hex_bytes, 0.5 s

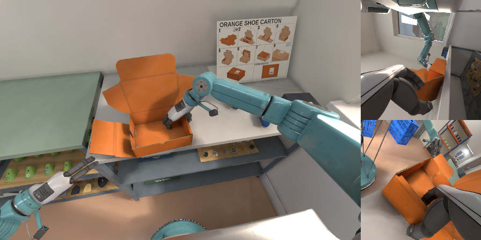R -6 510 378, 5 98 18, -95 10 -28, 64, tips 15 8 124, 20 88 124, 4 85 125. L -300 482 180, 34 54 77, -70 69 -19, 42, tips 15 -18 124, 21 -75 126, 4 -76 125. Base. Head -10 52. Camera 1331, 0 79 62, 100 0 0

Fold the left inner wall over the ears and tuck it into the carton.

8008008008008008005F780080080080080080080080080043782396B85FB837CE8FF800800800800800800800800800800800800800800
